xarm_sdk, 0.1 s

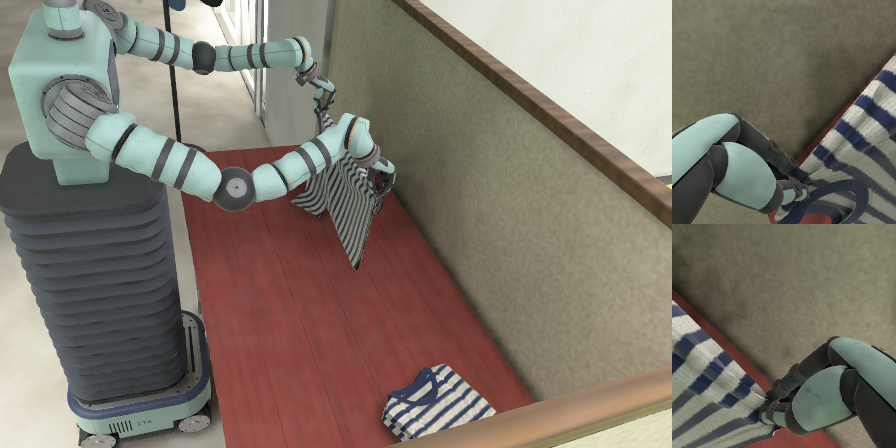R 660 -241 1089, 0 0 -100, 100 0 0, 2, tips 13 28 105, 18 42 105, 3 43 107. L 638 187 1088, 1 0 -100, -100 0 -1, 2, tips 13 -27 105, 18 -41 105, 3 -41 106. Base. Camera 190 -1164 1818, 29 71 -64, 95 -28 11
right.set_servo_cartesian([659.9, -241.0, 1089.3, 179.9, -0.1, 89.9])
right.set_gripper_position(18)
right.move_thumb(12.5, 28.0, 105.4)
right.move_index(17.9, 41.6, 105.3)
right.move_middle(2.9, 43.1, 106.6)
left.set_servo_cartesian([638.4, 187.0, 1087.5, -179.7, 0.0, -90.2])
left.set_gripper_position(17)
left.move_thumb(12.5, -27.1, 105.1)
left.move_index(18.0, -41.1, 105.2)
left.move_middle(3.1, -41.3, 106.2)
base.move(0.0, 0.0, 0.0)

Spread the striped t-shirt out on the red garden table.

right.set_servo_cartesian([660.0, -241.0, 1090.1, 179.9, -0.1, 89.9])
right.set_gripper_position(0)
right.move_thumb(19.8, 73.1, 76.4)
right.move_index(14.0, 13.2, 86.5)
right.move_middle(5.0, 25.7, 95.9)
left.set_servo_cartesian([638.3, 187.2, 1088.2, -179.7, 0.0, -90.2])
left.set_gripper_position(0)
left.move_thumb(19.4, -72.0, 77.0)
left.move_index(13.7, -13.2, 87.2)
left.move_middle(5.0, -25.5, 95.4)
base.move(0.1, 0.0, 0.0)
